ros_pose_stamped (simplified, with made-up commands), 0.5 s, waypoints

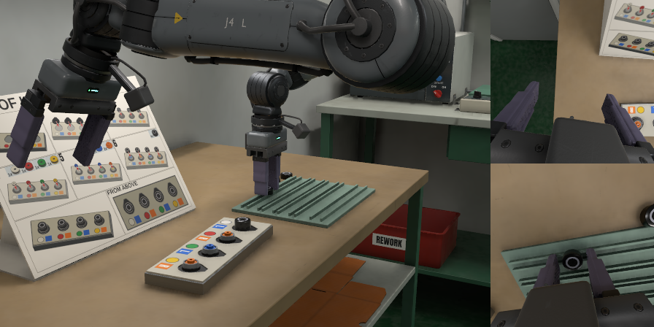R 328 -317 31, 0 1 -100, 0 -100 -1, 41. L 326 295 228, 42 11 -90, -12 -98 -18, 94. Base. Camera -308 916 430, 47 -85 -24, -87 -49 0
right_pose: {position: {x: 0.3278, y: -0.3165, z: 0.0306}, orientation: {x: -1.000, y: 0.000, z: 0.002, w: 0.005}}
right_gripper: {position: 0.0412}
left_pose: {position: {x: 0.3259, y: 0.2946, z: 0.2276}, orientation: {x: -0.971, y: 0.077, z: -0.212, w: 0.075}}
left_gripper: {position: 0.0940}
base: {forward: 0.0000, left: 0.0000, turn_left: 0.000}

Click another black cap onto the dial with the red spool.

right_pose: {position: {x: 0.3278, y: -0.3166, z: 0.0307}, orientation: {x: -1.000, y: 0.000, z: 0.002, w: 0.005}}
right_gripper: {position: 0.0012}
left_pose: {position: {x: 0.3259, y: 0.2946, z: 0.2276}, orientation: {x: -0.972, y: 0.076, z: -0.211, w: 0.075}}
base: {forward: -0.0001, left: -0.0002, turn_left: 0.000}
